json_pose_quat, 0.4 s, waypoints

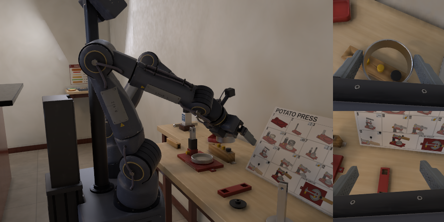R 386 -268 220, 75 16 -64, 21 -98 0, 108. L 570 60 126, 71 29 -64, 39 -92 1, 88. Base. Camera -207 -1024 500, 39 90 -20, 91 -40 -2
{"right": {"position": [0.386, -0.268, 0.220], "rotation": [0.045, -0.902, -0.098, -0.419], "gripper": 0.108}, "left": {"position": [0.570, 0.060, 0.126], "rotation": [0.080, -0.887, -0.180, -0.417], "gripper": 0.088}, "base": [0.000, 0.000, 0.000]}

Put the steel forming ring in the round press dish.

{"right": {"rotation": [0.045, -0.901, -0.098, -0.420]}, "left": {"position": [0.456, 0.055, 0.101], "rotation": [0.100, -0.877, -0.224, -0.413], "gripper": 0.079}}
